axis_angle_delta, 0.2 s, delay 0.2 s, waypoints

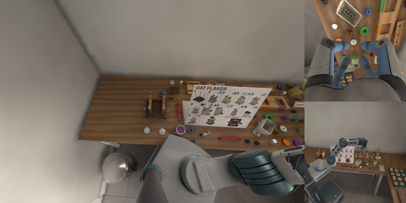R 595 -386 231, 18 0 -98, 92 -34 17, 49, tips 0 -34 158, 34 0 157, 0 34 157, -34 0 157. Base. Head 34 62. Camera -6 198 759, 39 26 -88, 56 -83 0

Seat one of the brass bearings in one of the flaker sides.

position: 0.5 -0.8 -9.5; rotation: 0.06 0.54 -0.84 11.6; gripper: 4.9; index: 0.0 0.0 0.0; middle: 0.0 0.0 0.0; ring: 0.0 0.0 0.0
base: 0.0 0.0 0.0
head: -0.5 -0.4
